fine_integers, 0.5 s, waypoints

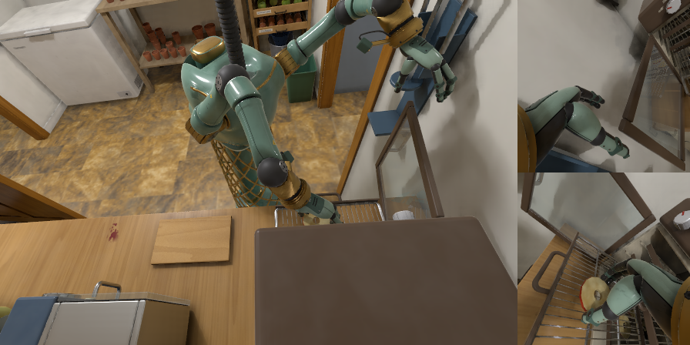R 482 -177 156, -1 -1 -100, 93 36 -1, 61, tips 12 1 105, 18 73 105, 3 75 105. L 495 160 304, 26 -2 -97, -96 7 -26, 80, tips 13 7 104, 18 -85 105, 3 -86 105. Camera 572 -373 691, -45 31 -83, 71 69 -13
48168,-17706,15613,-17809,-25877,146,6075,1237,54,10465,1781,7313,10518,306,7465,10493,49513,15976,30389,-20148,21593,-2909,7998,1261,701,10419,1786,-8538,10519,349,-8575,10545

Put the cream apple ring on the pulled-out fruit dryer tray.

51277,-15313,12000,-17660,-26105,-104,4580,1230,324,10414,1776,7159,10521,316,7350,10478,49511,16029,30377,-20157,21602,-2911,8010,1277,665,10458,1780,-8544,10517,347,-8577,10541
